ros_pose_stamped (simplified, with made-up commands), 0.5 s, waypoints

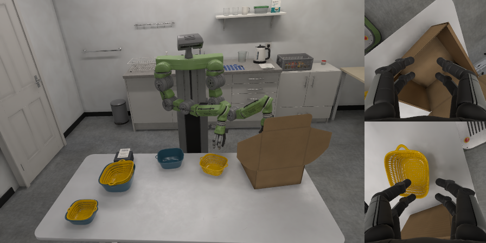R 439 206 151, 23 -11 -97, -88 41 -26, 50, tips 18 -36 147, 18 29 146, -18 29 146, -18 -29 146. L 422 548 200, 15 14 -98, 55 81 20, 45, tips 19 31 147, 18 -30 147, -18 -30 146, -18 31 146. Base. Camera 1840 119 1102, -88 -10 -47, -8 100 -6
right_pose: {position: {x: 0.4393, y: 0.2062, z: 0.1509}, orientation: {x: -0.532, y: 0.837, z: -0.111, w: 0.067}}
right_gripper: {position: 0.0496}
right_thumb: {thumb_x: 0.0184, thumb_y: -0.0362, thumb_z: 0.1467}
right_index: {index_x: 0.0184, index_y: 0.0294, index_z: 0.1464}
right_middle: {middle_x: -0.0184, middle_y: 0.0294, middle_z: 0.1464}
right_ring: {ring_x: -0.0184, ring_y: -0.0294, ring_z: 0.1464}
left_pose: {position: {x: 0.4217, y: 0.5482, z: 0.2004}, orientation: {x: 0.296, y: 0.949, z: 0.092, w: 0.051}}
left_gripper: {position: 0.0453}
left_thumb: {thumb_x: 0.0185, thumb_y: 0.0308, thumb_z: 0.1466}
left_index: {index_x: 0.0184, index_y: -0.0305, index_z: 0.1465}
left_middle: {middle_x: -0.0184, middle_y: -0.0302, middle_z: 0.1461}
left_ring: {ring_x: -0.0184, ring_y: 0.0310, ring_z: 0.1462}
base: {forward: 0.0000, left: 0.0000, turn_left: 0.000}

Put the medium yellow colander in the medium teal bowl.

right_pose: {position: {x: 0.4424, y: 0.2054, z: 0.1135}, orientation: {x: -0.530, y: 0.837, z: -0.110, w: 0.073}}
right_gripper: {position: 0.0300}
right_thumb: {thumb_x: 0.0184, thumb_y: -0.0268, thumb_z: 0.1462}
right_index: {index_x: 0.0184, index_y: 0.0197, index_z: 0.1465}
right_middle: {middle_x: -0.0184, middle_y: 0.0197, middle_z: 0.1465}
right_ring: {ring_x: -0.0184, ring_y: -0.0197, ring_z: 0.1465}
left_pose: {position: {x: 0.4218, y: 0.5486, z: 0.2001}, orientation: {x: 0.296, y: 0.949, z: 0.091, w: 0.051}}
left_gripper: {position: 0.0456}
left_thumb: {thumb_x: 0.0185, thumb_y: 0.0309, thumb_z: 0.1465}
left_index: {index_x: 0.0184, index_y: -0.0307, index_z: 0.1465}
left_middle: {middle_x: -0.0184, middle_y: -0.0297, middle_z: 0.1460}
left_ring: {ring_x: -0.0184, ring_y: 0.0313, ring_z: 0.1462}
base: {forward: 0.0001, left: -0.0001, turn_left: 0.000}
